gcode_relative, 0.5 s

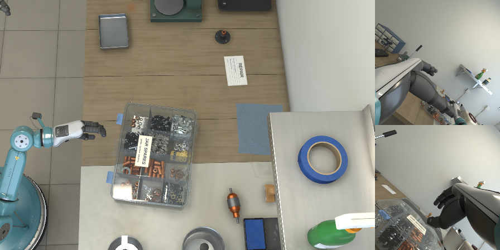R 447 -325 1023, 54 -46 -71, 54 -45 71, 36, tips 15 21 125, 21 72 125, 4 72 125. L 435 81 1237, -21 -98 -5, -97 21 -8, 96, tips 15 12 123, 21 -106 124, 4 -106 125. Camera 172 -831 2501, 31 20 -93, 67 -74 7

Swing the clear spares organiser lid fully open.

T1 G91 G1 X0.0 Y0.1 Z-45.9 A0.0 B0.0 C0.0 S36.1
T2 G91 G1 X0.1 Y0.1 Z-45.9
